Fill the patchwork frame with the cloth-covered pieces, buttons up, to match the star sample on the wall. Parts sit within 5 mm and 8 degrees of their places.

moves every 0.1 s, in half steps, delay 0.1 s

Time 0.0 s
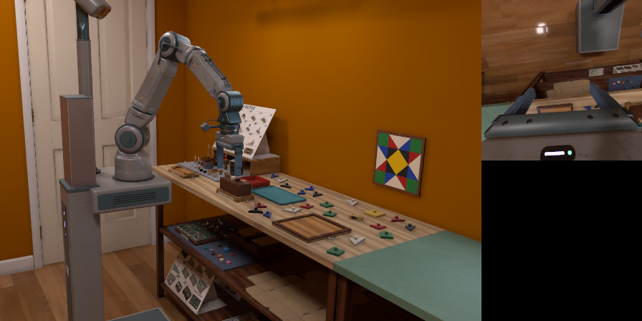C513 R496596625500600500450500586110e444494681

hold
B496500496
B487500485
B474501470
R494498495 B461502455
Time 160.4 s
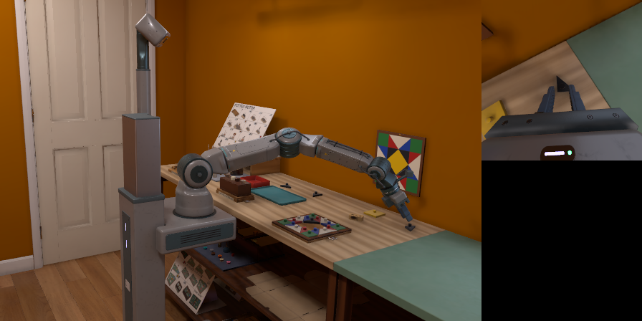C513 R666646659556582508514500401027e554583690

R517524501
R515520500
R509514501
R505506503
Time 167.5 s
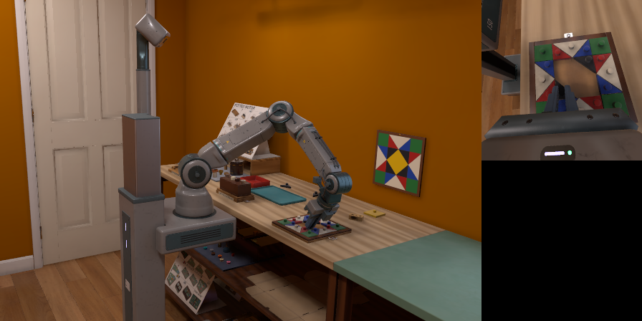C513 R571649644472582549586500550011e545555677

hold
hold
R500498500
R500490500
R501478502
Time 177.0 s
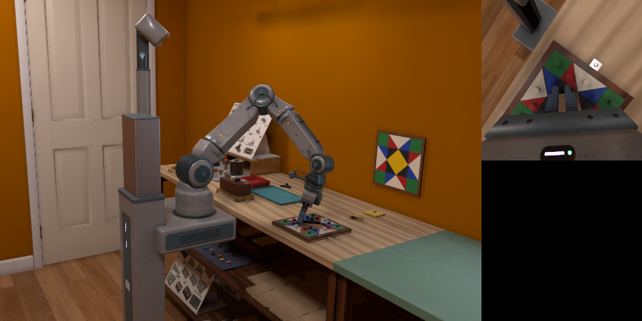C513 R563649656472596509530500595011e527541698

R500506500500500500510
R500506500500500500505
hold
hold
R500492500
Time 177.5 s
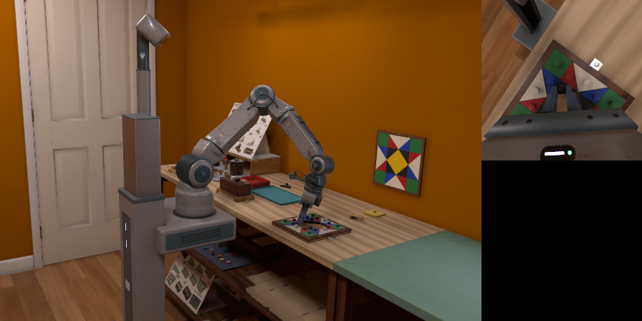C513 R563650656472596509530500595016e527542698

R500482500
R500470508
R500462521e474482512
R502460548500502500500e463480524
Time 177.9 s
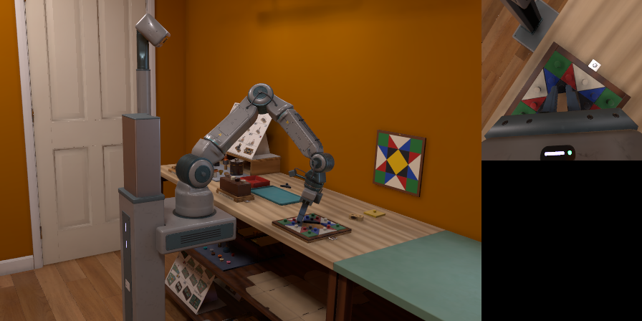C513 R563646657472596509530500595016e524538699

R501464579499502498500e454480533
R501472600499502498512e449482539
R502480608499504498500e450488542
R503484612499506496500e454492541
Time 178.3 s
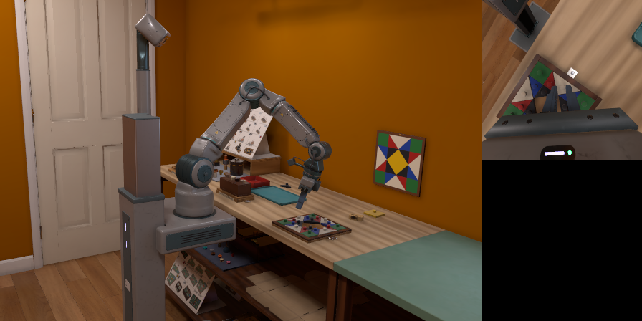C513 R564639674473596509532500595028e514535707

R503486614e455496539
R501490615499504496500e461500537
R503494614499504496500e464506538
R503494614501504496500e468508539
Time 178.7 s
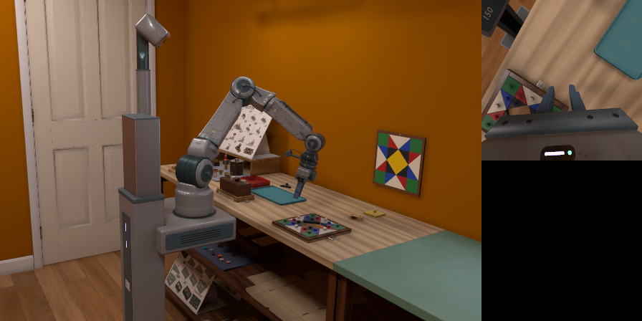C513 R564636696476597508534501594028e506535713

R503494614501504496500
R503496614499504496500
R501498615499504498500
R501500615499506498500
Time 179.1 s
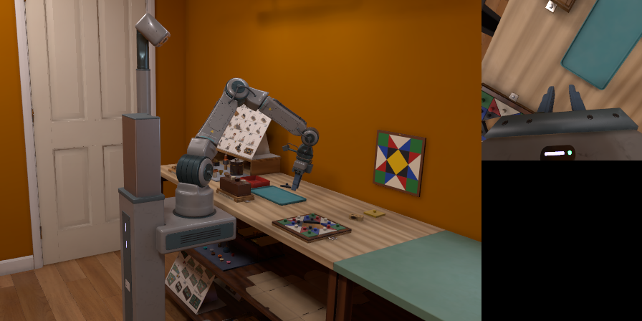C513 R565635723479597508537501593028e499538723

R503500612499506496500e483530541
R503502612501504496500e486534542
R503502614501504496500
R503504614499504496500
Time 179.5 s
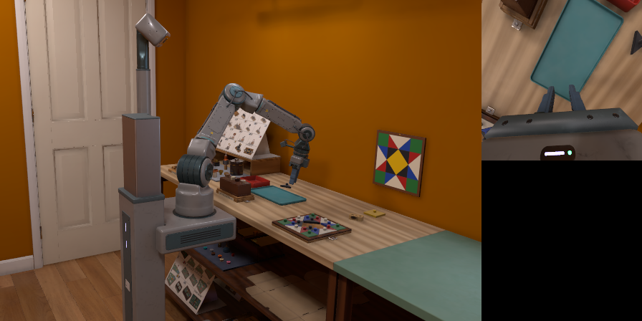C513 R566635747482598508541500591028e496545732

R503506614499504496500
R503508614499504496500
R503510612501504496500e507554536
R502514610501504496500e510560534
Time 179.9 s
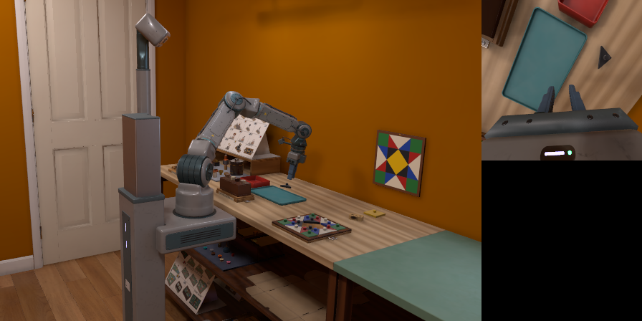C513 R567636772484599507544501590028e497555740

R502518608499504498500e519566530
R504520595499504498500
R504526576
R503526549
